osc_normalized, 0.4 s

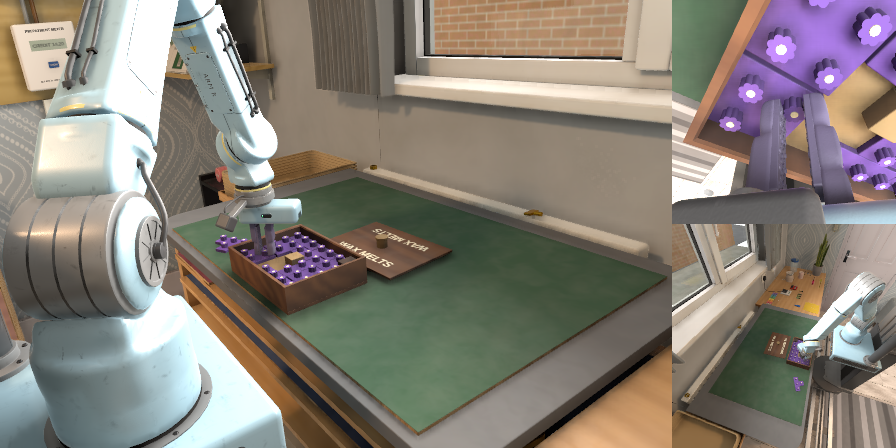R 362 309 52, 0 1 -100, 72 -69 0, 12. Base. Camera 13 -511 431, 49 79 -37, 83 -55 -8

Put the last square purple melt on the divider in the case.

[-0.002, 0.000, 0.001, 0.000, 0.000, 0.000, 0.25, 0.000, 0.000, 0.000]
